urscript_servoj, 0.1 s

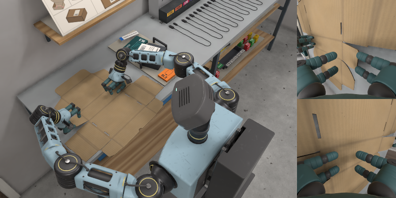R joints 87 23 -94 48 -56 72 107, 619 -91 10, 0 56 -83, -1 83 56, 34, tips 19 -24 109, 19 26 111, -19 26 111, -19 -24 109. L joints 94 31 -103 53 -44 72 104, 614 145 40, 1 -60 -80, -2 80 -60, 37, tips 19 27 111, 19 -26 111, -19 -26 111, -19 27 111. Torso joints 545. Base. Camera -169 466 1122, 43 -46 -78, -76 -65 -3
servoj([1.5234, 0.4030, -1.6372, 0.8311, -0.9728, 1.2598, 1.8642]) # right
rq_move(178) # right
set_thumb([0.019, -0.024, 0.109]) # right
set_index([0.019, 0.026, 0.111]) # right
set_middle([-0.019, 0.026, 0.111]) # right
set_ring([-0.019, -0.024, 0.109]) # right
servoj([1.6473, 0.5484, -1.8013, 0.9229, -0.7738, 1.2568, 1.8098]) # left
rq_move(170) # left
set_thumb([0.019, 0.027, 0.111]) # left
set_index([0.019, -0.026, 0.111]) # left
set_middle([-0.019, -0.026, 0.111]) # left
set_ring([-0.019, 0.027, 0.111]) # left
set_torso([0.545])
set_base([0.000, 0.000, 0.0000])

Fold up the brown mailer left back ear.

servoj([1.5031, 0.3953, -1.6310, 0.8124, -0.9632, 1.2541, 1.8439]) # right
rq_move(165) # right
set_thumb([0.019, -0.033, 0.114]) # right
set_index([0.019, 0.026, 0.110]) # right
set_middle([-0.019, 0.026, 0.110]) # right
set_ring([-0.019, -0.032, 0.113]) # right
servoj([1.6332, 0.5393, -1.7190, 0.9197, -0.6830, 1.2502, 1.8081]) # left
rq_move(172) # left
set_ring([-0.019, 0.027, 0.112]) # left
set_torso([0.544])
